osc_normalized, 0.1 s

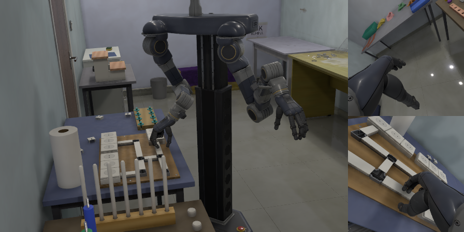R 268 -56 41, 4 -2 -100, 70 -72 4, 32, tips 15 22 125, 23 68 124, 6 70 124, -10 40 66, -21 39 59. L 265 539 215, 0 0 -100, -50 -87 0, 96, tips 15 12 123, 21 -106 124, 4 -106 125, -13 -107 122, -28 -104 102. Base. Camera 1607 1015 772, -76 -56 -33, -58 81 -6

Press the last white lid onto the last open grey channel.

[-0.002, 0.002, 0.031, 0.000, 0.000, 0.000, -0.06, 0.000, 0.000, 0.000, 0.000, 0.009, 0.000, -0.002, 0.006, 0.001, 0.000, 0.000, 0.000, 0.000, 0.000, 0.000, 0.000, 0.000, 0.000, 0.000, 0.000, 0.000, -1.00, 0.000, 0.000, 0.000, 0.000, 0.000, 0.000, 0.000, 0.000, 0.000, 0.000, 0.000, 0.000, 0.000, 0.000, 0.000, 0.000, 0.000, 0.000]
